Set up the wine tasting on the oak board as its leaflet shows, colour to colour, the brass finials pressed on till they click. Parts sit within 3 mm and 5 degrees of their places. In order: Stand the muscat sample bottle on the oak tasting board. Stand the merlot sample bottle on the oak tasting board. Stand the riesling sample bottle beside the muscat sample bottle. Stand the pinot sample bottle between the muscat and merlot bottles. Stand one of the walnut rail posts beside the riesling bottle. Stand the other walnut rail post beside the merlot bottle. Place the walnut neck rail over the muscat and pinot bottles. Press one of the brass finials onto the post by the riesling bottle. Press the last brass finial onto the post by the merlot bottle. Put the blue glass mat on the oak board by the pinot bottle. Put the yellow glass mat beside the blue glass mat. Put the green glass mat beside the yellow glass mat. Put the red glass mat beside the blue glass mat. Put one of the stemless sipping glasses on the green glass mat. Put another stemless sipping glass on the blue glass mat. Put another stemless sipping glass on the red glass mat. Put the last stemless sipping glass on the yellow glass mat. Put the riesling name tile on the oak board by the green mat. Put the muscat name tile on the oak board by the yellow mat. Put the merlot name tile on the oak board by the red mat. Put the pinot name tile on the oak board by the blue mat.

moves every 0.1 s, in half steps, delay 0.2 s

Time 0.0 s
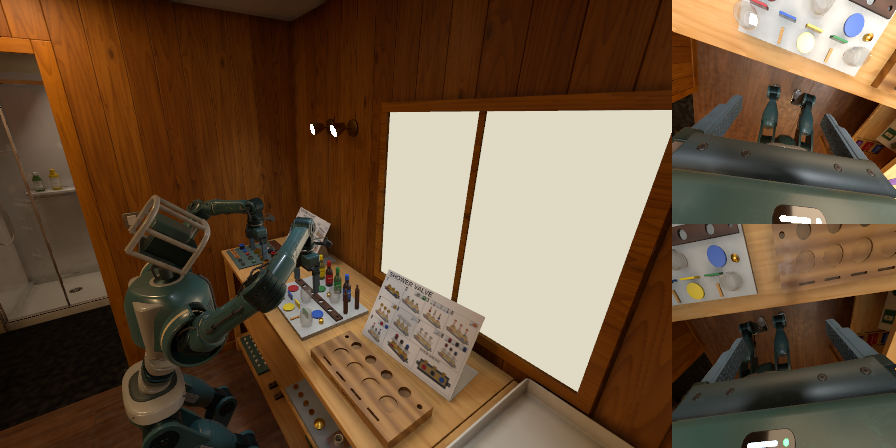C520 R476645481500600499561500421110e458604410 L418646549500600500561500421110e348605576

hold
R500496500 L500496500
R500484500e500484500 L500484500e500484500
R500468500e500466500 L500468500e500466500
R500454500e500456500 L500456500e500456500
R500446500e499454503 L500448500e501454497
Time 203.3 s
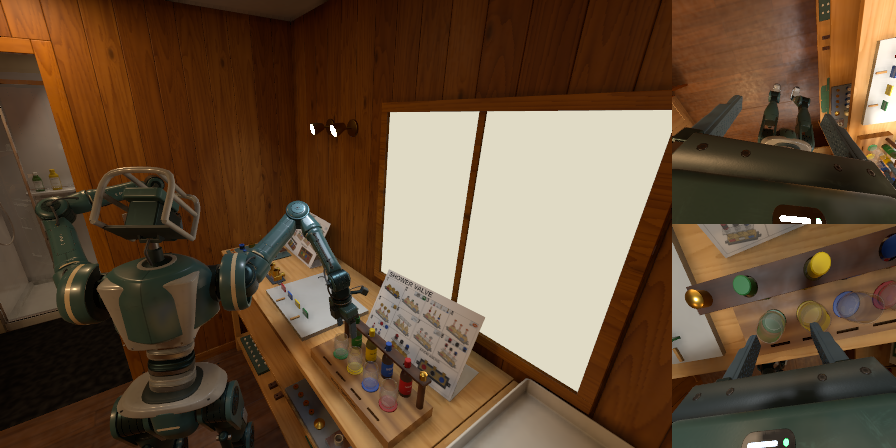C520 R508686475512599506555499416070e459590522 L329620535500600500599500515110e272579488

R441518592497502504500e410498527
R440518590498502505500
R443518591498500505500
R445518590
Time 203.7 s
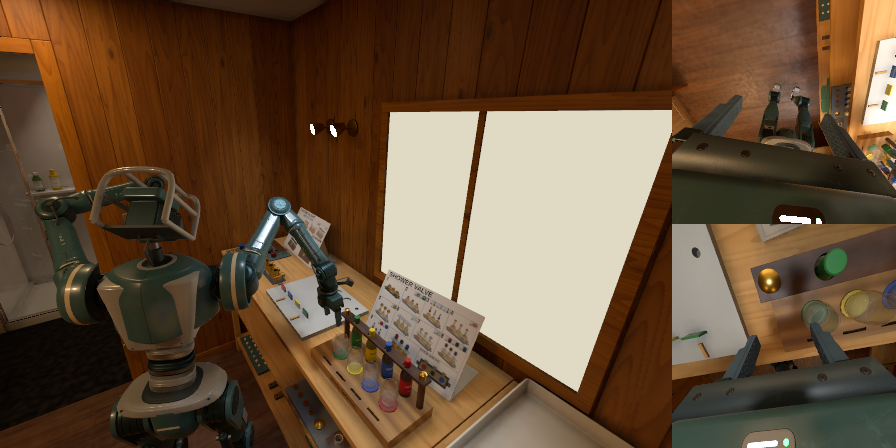C520 R495690495509599505554499416070e439590529 L329620535500600500599500515110e272579488

R443520591499502503500
R440518590498502505500
R442518589498500505500
R445522590498500505500
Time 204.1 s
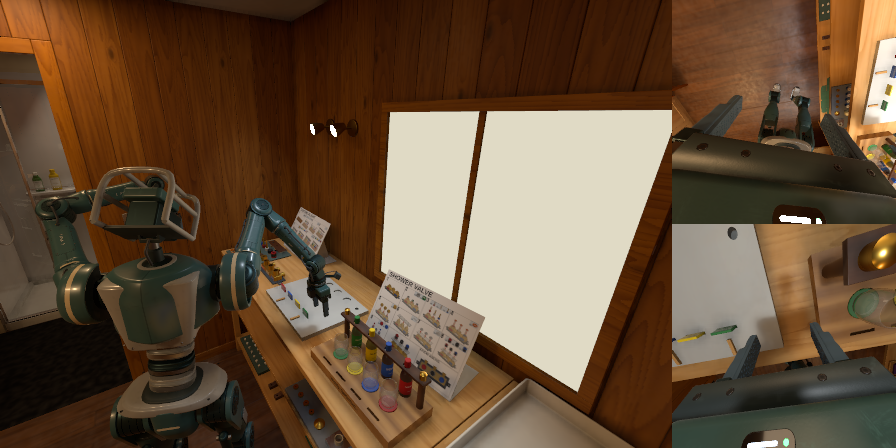C520 R483694515507600503553499415070e420594531 L329620535500600500599500515110e272579488

R446530587e453526501
R451548576499502503500e469532506
R462562560499502503500
R479560537
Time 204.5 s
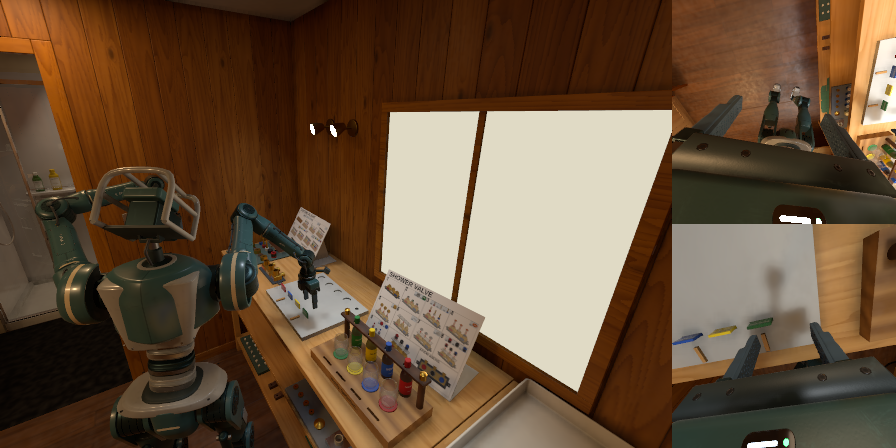C520 R472700534505600502553499415070e409600532 L329620536500600500599500515110e272579488

R492546514
R499524503
hold
hold
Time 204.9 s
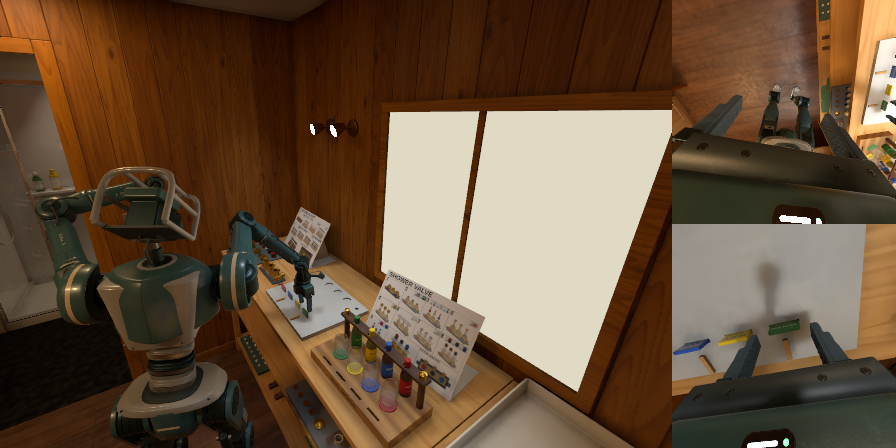C520 R468711541504600501552499415070e409607535 L329620536500600500599500515110e272579488

hold
R499518498500500500494
R496534497
R496538497
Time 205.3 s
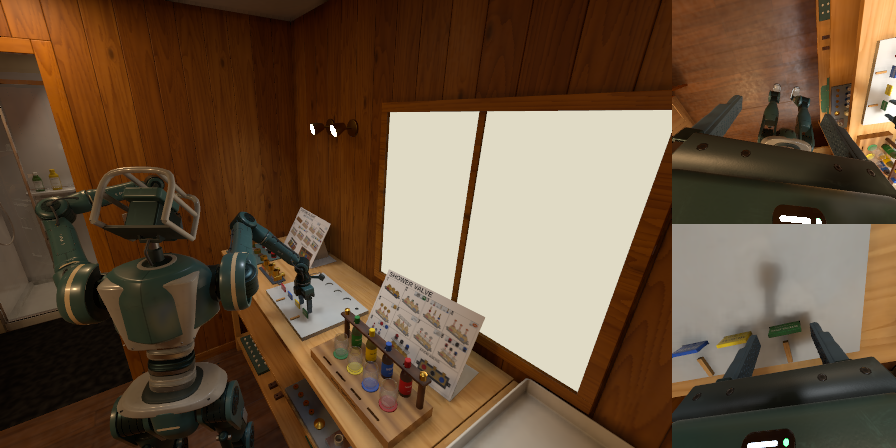C520 R468713541504600502553499415069e409608535 L329620535500600500599500515110e272579488

R498532501
R500518500
hold
hold
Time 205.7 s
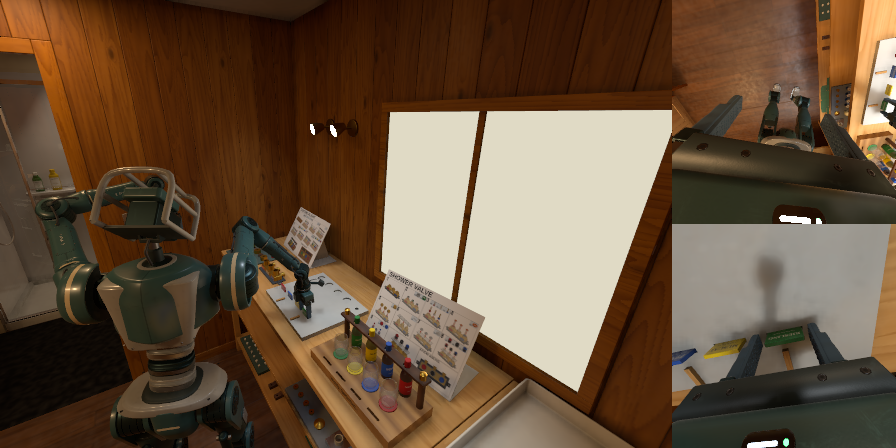C520 R467720541504600501553499415064e410613537 L329620536500600500599500515110e272579488

hold
R500500500498500501460
R500500500498500501460
R500500500500500500460
R501500502502500499460
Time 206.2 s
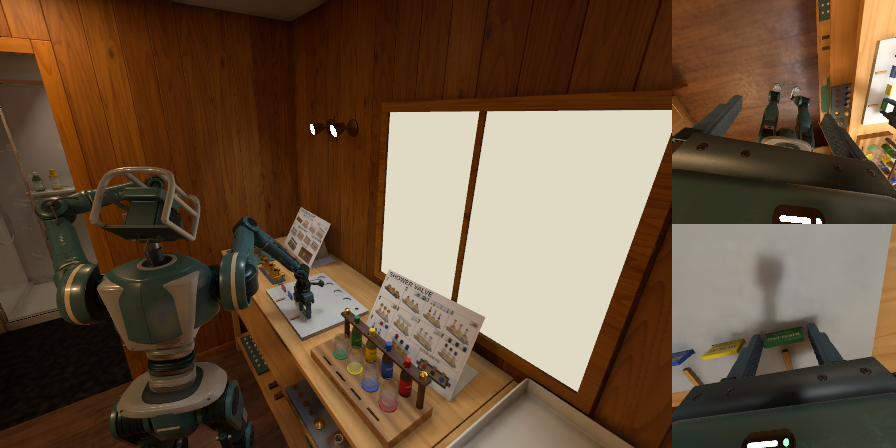C520 R467720541503600501553499415054e410613537 L329620536500600500599500515110e272579488

R501500502500500500490
R500500500500500500490
R500498500500500500490
R500490500
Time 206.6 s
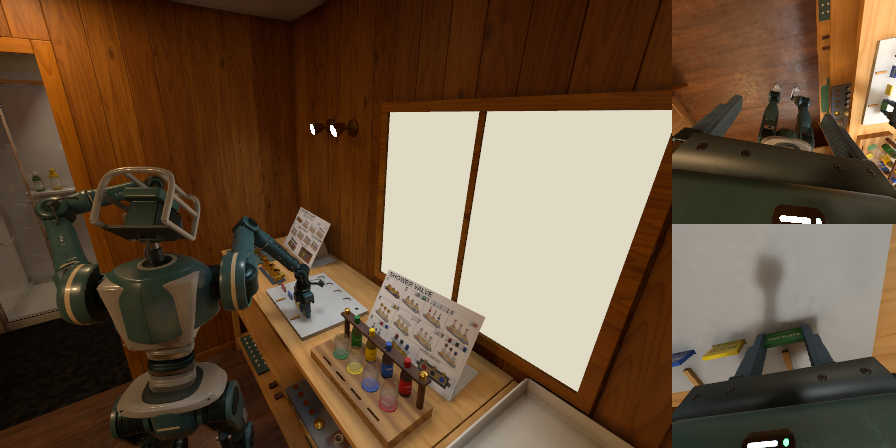C520 R467720541504600501552499415049e410613537 L329620536500600500599500515110e272579488

R500478500
R500460500e492468490
R500450500e493462488
R500456500
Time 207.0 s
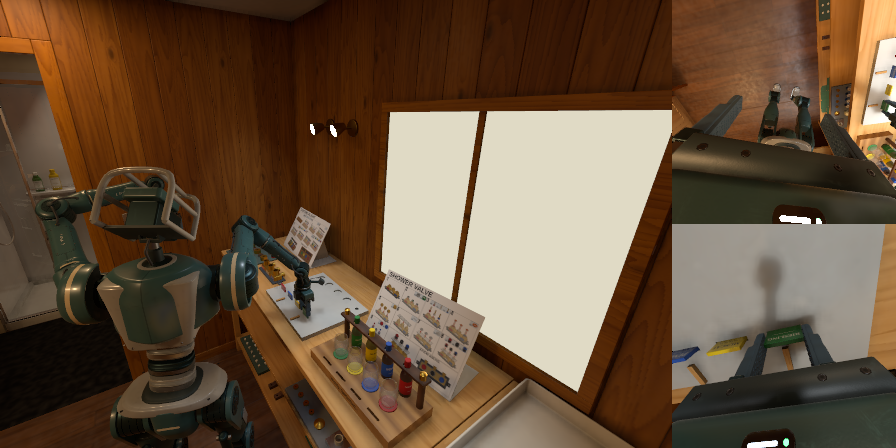C520 R467715541504600501553499415049e409609535 L329620536500600500599500515110e272579488

R501470497
R500486500
hold
hold
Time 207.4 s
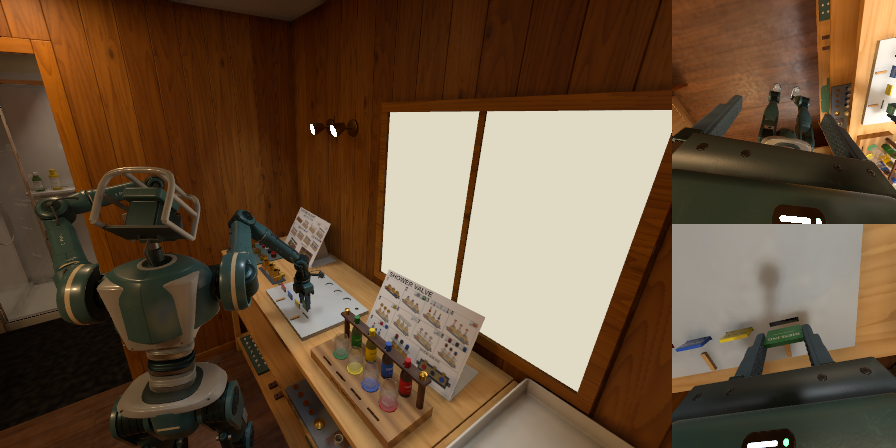C520 R467708541504600501552499415049e408604534 L329620535500600500599500515110e272579488

hold
R501500481
R503498457
R506498428
R507496405500498500500
